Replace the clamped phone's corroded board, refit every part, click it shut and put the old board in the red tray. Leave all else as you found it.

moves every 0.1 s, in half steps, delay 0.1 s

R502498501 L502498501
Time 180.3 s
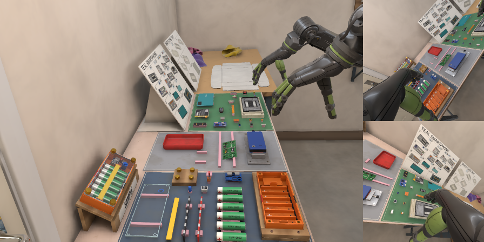C524 R578591524500600499412500547096t515488623i521606624m504606625r487607622l472604602e664574540 L565572411500600500588500453096t515512623i521394624m504394625r487393622l472396602e595562334

hold
Ri501500500r500489501l500498501
Ri502500500m501500500r500458494l502476507
Rm502500500r502437467l506446496
Rm502500500r503449447l507439468
Ri501500500r502476456l505461455
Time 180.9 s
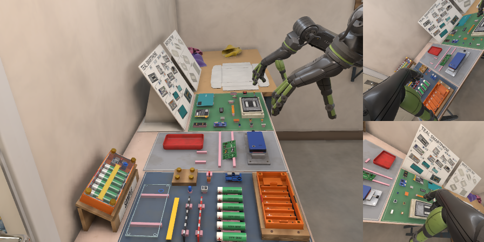C524 R578591524500600499412500547096t515488623i523605624m505606625r488551603l476563606e664574540 L565572411500600500588499453096t515512623i521394624m504394625r487393622l472396602e595562334

Rr501496479l501489465
Rl500501483
Rr500500498
R504494501r500501496l501500497 L504494501
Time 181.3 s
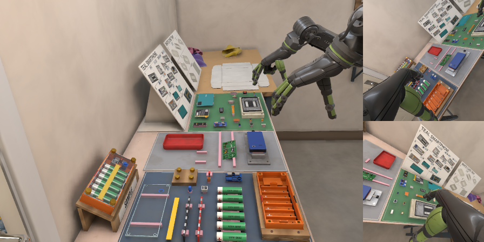C524 R578591524500600499412500547096t515488623i524605624m506606625r490539570l478539562e664574540 L565572411500600500588500453096t515512623i521394624m504394625r487393622l472396602e595562334

R504484501e500486500 L504484501e500486500
R502470501r500500498e500472500 L503470499e500472500
R503458499r500500499e500460500 L503456499e500460500
R503450499e499456497 L502448501e499456504
